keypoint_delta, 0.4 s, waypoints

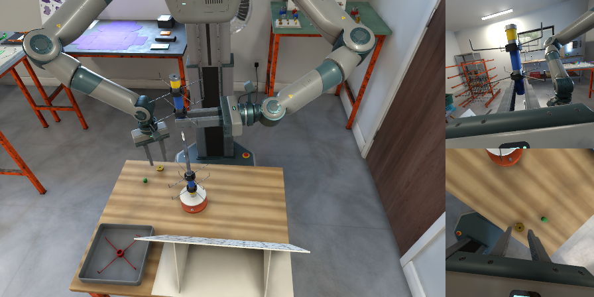R -287 839 793, 0 100 0, -91 1 -41, 44. L -132 493 618, -99 0 -10, -10 0 99, 21. Base. Camera 898, -2 70 71, 100 3 0

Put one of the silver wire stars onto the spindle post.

R501508500500500500500500500 L497652504503499481498499522 B500500500
